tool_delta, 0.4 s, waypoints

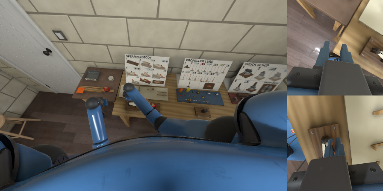R -135 764 392, -16 98 13, 9 -12 99, 5. L -313 706 318, -10 91 41, 97 0 25, 28. Camera 863, 0 87 49, 100 0 0

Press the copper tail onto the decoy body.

R520473527498501500495 L500500500
